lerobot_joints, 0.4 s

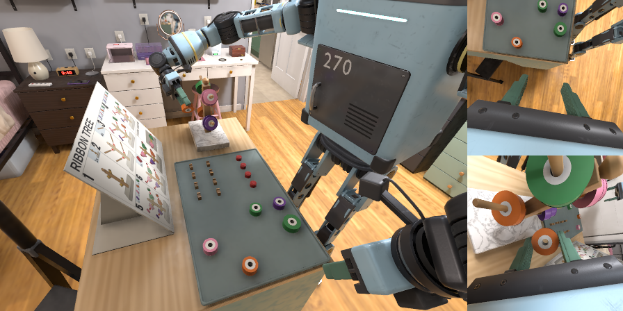R joints 73 62 -87 59 143 -91 -14, 413 -406 138, -21 82 -54, 12 57 81, 45. L joints 67 68 -62 108 99 -83 111, 391 316 194, -9 -37 -93, -97 25 -1, 63. Torso joints 510. Base. Camera 637 368 530, -39 -68 -62, -88 47 4
{"right_j1.pos": 73.3, "right_j2.pos": 61.9, "right_j3.pos": -87.0, "right_j4.pos": 59.3, "right_j5.pos": 143.3, "right_j6.pos": -90.9, "right_j7.pos": -13.7, "right_grip.pos": 41, "left_j1.pos": 67.2, "left_j2.pos": 68.2, "left_j3.pos": -61.7, "left_j4.pos": 107.7, "left_j5.pos": 98.8, "left_j6.pos": -82.8, "left_j7.pos": 110.9, "left_grip.pos": 57, "t1.pos": 509.6, "forward.pos": 0.0, "left.pos": 0.0, "turn_left.pos": 0.0}

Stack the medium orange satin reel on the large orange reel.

{"right_j1.pos": 67.8, "right_j2.pos": 62.9, "right_j3.pos": -83.7, "right_j4.pos": 42.7, "right_j5.pos": 147.0, "right_j6.pos": -105.5, "right_j7.pos": -35.3, "right_grip.pos": 32, "left_j1.pos": 67.3, "left_j2.pos": 68.2, "left_j3.pos": -61.7, "left_j4.pos": 107.8, "left_j5.pos": 98.9, "left_j6.pos": -82.9, "left_j7.pos": 111.0, "left_grip.pos": 57, "t1.pos": 508.7, "forward.pos": 0.0, "left.pos": 0.0, "turn_left.pos": 0.0}
